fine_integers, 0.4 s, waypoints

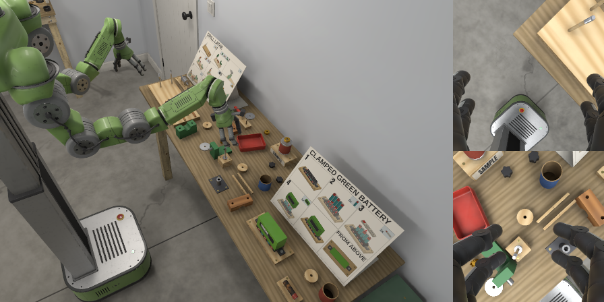R 676 -268 208, 29 -25 -93, -65 -76 0, 57, tips 18 -37 146, 18 36 146, -18 36 146, -18 -36 146. L 451 436 186, 17 11 -98, 72 -70 5, 126, tips 18 74 147, 18 -74 147, -18 -74 147, -18 74 147. Base. Camera 176 -1031 1113, 35 58 -74, 88 -48 4
67597,-26753,20756,27773,-10188,5450,5656,1842,-3663,14643,1842,3593,14650,-1842,3592,14650,-1842,-3594,14649,45114,43640,18634,-28483,-12095,-3146,12610,1842,7399,14658,1842,-7407,14654,-1842,-7408,14654,-1842,7407,14654,0,0,0

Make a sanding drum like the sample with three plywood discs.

67526,-26919,20759,27793,-10200,5452,5729,1842,-3665,14640,1842,3680,14609,-1842,3680,14609,-1842,-3680,14608,45041,43474,18722,-28469,-12086,-3160,12610,1842,7402,14656,1842,-7410,14652,-1842,-7410,14652,-1842,7410,14652,209,1131,-16
